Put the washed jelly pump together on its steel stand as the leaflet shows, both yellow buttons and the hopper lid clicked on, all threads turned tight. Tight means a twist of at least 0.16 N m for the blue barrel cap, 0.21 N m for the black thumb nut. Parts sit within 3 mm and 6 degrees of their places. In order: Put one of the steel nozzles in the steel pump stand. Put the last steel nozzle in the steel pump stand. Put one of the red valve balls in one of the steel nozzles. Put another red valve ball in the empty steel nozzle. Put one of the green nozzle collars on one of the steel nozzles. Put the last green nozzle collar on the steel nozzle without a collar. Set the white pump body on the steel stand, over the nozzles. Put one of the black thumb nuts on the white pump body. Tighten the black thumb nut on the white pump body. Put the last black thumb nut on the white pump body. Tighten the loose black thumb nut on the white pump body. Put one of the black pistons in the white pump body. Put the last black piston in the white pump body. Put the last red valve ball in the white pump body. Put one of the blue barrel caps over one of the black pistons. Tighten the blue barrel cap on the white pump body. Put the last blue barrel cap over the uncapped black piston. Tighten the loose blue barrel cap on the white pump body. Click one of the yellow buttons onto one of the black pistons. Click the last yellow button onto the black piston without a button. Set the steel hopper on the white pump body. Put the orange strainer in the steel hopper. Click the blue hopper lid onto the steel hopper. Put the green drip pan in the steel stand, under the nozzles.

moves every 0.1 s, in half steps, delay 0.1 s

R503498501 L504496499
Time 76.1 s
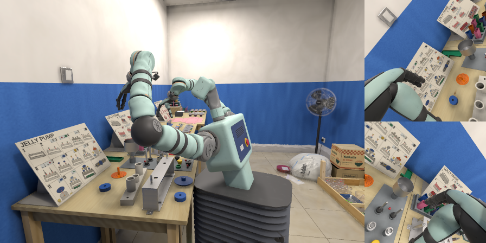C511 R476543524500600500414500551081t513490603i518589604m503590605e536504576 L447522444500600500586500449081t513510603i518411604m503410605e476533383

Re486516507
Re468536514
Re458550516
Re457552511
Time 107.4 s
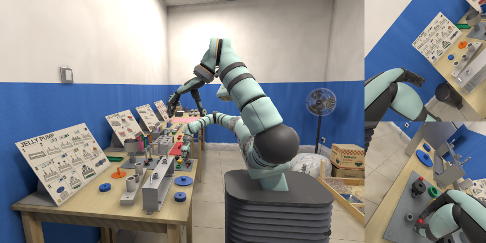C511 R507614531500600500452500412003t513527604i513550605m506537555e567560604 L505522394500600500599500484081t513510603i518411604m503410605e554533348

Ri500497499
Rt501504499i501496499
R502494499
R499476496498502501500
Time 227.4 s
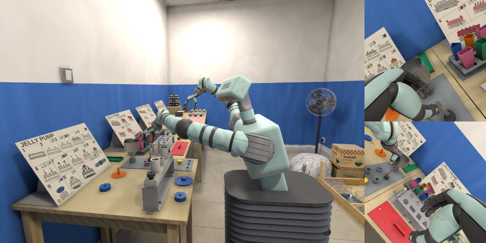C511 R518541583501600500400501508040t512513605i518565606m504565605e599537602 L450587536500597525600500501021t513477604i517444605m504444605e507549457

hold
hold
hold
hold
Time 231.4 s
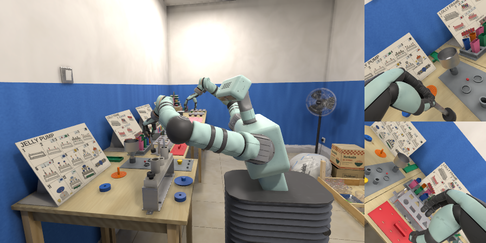C511 R518541582501600499400501508040t512513605i518565606m504565605e599537602 L463560479505597525597502474000t514466604i518459605m503453606e504535388

L528448372498518497500
L528448372501518497500
L529450373501518497500
L528458382499518498500t501491497
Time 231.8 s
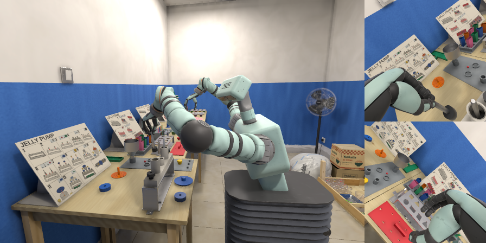C511 R518541582501600499400501508040t512513605i518565606m504565605e599537602 L469550452509597524592501461000t512468604i517461605m503453606e518535367

L523472396499516498500
L514498431499510498500t502490496
L508520461499506498500m501506497
L503518483
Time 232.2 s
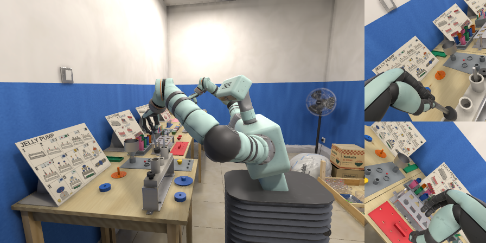C511 R518540582501600500400501508040t512513605i518565606m504565605e599537602 L473547433511597523588501453000t512467604i517461604m503452606e529537357

hold
L503496501499500498500
hold
hold
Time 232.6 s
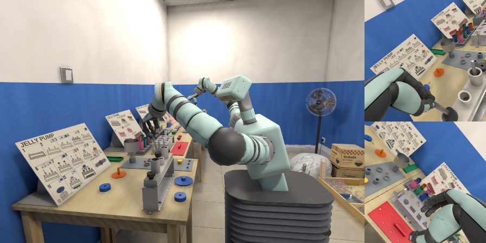C511 R518541582501600500400501508040t512513605i518565606m504565605e599537602 L473548432512597523588500452000t512467604i517461604m503452606e529537357

hold
L502498499
hold
L502500499
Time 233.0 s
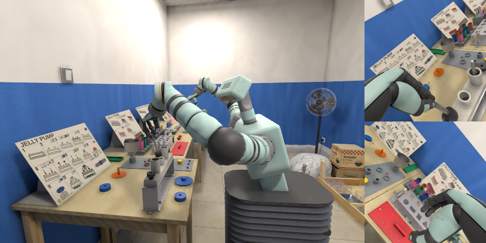C511 R518541582501600500400501508040t512513605i518565606m504565605e599537602 L473549432513597523588500452000t512467604i517461604m503452606e529537357

hold
hold
hold
L507496503494500513500
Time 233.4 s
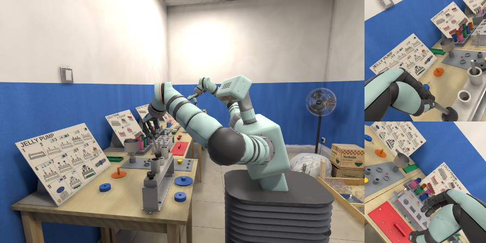C511 R518540582501600500400501508040t512513605i518565606m504565605e599537602 L473549432513597523588500452000t512467604i517461604m503452606e529537357

L510496505488500525500
L512496504483500528500
L512496504484500527500
L508504502492500517500
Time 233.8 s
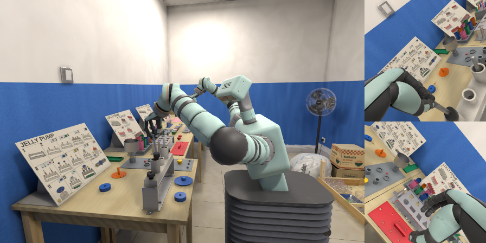C511 R518540582501600500400501508040t512513605i518565606m504565605e599537602 L474549433496599513587510452000t512467604i517461604m503452606e531536356

L504514499
L502524499
L502534499
L502542499t502492498i500503499
